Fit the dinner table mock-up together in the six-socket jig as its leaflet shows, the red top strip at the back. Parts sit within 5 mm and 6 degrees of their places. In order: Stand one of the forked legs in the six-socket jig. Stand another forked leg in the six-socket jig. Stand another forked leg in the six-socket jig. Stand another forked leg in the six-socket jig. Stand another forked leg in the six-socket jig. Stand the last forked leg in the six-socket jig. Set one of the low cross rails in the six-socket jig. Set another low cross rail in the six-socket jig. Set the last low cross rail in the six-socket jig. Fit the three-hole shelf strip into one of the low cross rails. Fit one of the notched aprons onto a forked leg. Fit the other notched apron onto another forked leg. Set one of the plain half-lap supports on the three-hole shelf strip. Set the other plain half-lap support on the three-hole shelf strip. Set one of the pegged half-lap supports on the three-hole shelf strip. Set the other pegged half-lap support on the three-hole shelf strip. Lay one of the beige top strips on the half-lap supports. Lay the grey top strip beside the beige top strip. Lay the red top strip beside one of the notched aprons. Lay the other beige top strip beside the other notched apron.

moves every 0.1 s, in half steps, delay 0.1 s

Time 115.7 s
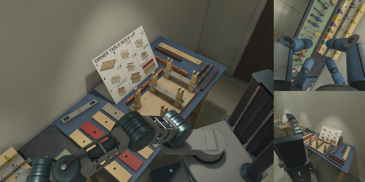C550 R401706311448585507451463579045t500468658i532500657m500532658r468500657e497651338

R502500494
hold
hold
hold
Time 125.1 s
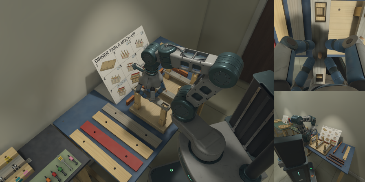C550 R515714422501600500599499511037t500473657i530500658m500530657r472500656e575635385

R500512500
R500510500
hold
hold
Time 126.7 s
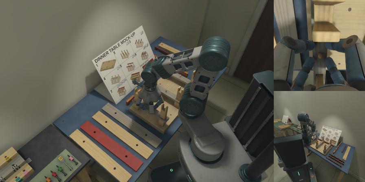C550 R515740422502600501599498511037t500473657i530500658m500530657r472500656e568630400

Rt500510496i485500494m500486494r510500496
Rt500511496i484500494m500485494r512500495
Rm500484494
hold
R500500500
hold
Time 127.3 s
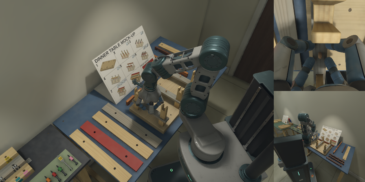C550 R515740422501600501599499511037t500473657i530500658m500530657r472500656e568631401

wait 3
Rt500506497i490500496m500490496r506500497
Rt500495500i500500499m500501499r496500500
Rt500488500i508500500m500509500r489500501
Rt500487500i510500500m500510500r488500501
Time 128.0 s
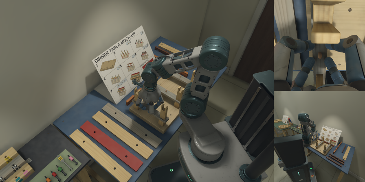C550 R516740422501600501599499511039t500472657i530500657m500530657r471500656e568631401

Rt500490500i511500500m500510500r490500501
Rt500496500i505500500m500504500r496500501
Rt500499500i501500500
R500496500t500501500
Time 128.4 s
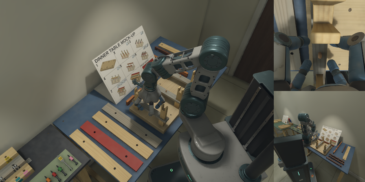C550 R516740422501600501599499511061t500460657i541500657m500540657r460500658e568631401

R500474500e518500503
R498448502500498500500e534502500
R494420504500496500500e540504494
R488402507500494500500
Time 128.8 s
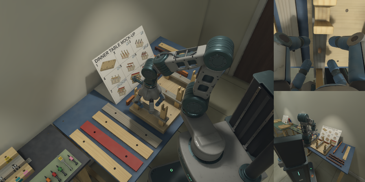C550 R515730422501600501599499512060t500461657i540500657m500539657r461500658e574631400

R483396509498494500500
R479400511498492498500
R467422516500486498500
R453446523500480498500
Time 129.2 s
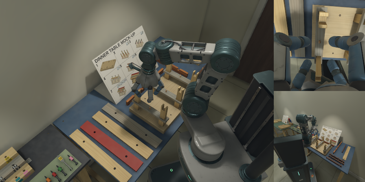C550 R510710425501600501598499519059t500461657i540500657m500539657r461500658e576631399

R436472534498474498500
R421490543498468500500
R413502545500464500500
R417506543502464502500
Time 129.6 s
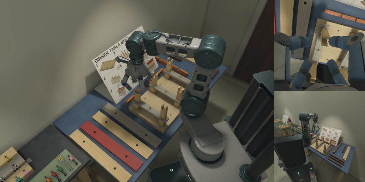C550 R495706433501600500592499540059t500461657i540500657m500539657r461500658e560630404

R432510536502470502500
R448510529500478502500
R471506516500488502500
hold
